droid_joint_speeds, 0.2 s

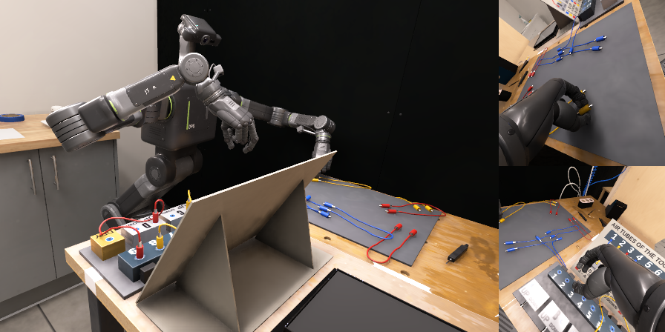R joints 81 73 -47 118 90 -80 39, 431 -274 1088, -4 25 -97, 98 18 1, 28, tips 15 25 124, 23 68 125, 6 68 125, -10 40 66, -21 39 60. L joints 70 53 -65 86 101 -68 -47, 520 236 881, 0 0 -100, -31 95 0, 19, tips 15 -29 124, 24 -62 126, 6 -64 126, -10 -40 66, -21 -39 60. Torso joints 259. Base. Camera 812 -955 1292, -43 85 -32, 88 47 8

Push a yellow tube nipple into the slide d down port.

[0.00, 0.00, 0.00, 0.00, 0.00, 0.00, 0.00, 0.70, 0.000, 0.000, 0.000, 0.000, 0.000, 0.000, 0.000, 0.000, 0.000, 0.000, 0.000, 0.000, 0.000, 0.000, 0.000, 0.00, 0.00, 0.00, 0.00, 0.00, 0.00, 0.00, 0.90, 0.001, -0.015, 0.000, 0.000, 0.026, -0.002, 0.000, 0.022, 0.000, 0.000, 0.000, 0.000, 0.000, 0.000, 0.000, 0.000, 0.000, 0.000, 0.00]
